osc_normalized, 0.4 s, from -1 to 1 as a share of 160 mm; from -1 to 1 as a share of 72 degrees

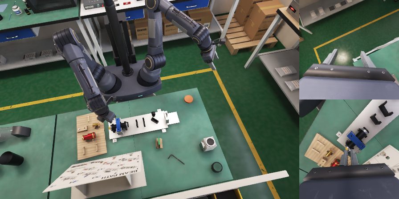R 389 -143 139, 0 0 -100, 66 75 0, 8. L 203 540 255, 21 50 -84, 86 -50 -8, 74. Base. Camera 820 74 1049, -50 4 -87, 18 98 -6

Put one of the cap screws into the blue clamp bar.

[0.217, 0.184, -0.140, -0.002, -0.003, 0.215, 1.00, 0.002, 0.000, 0.000, 0.000, 0.000, 0.000, -0.35, 0.000, 0.000, 0.000]
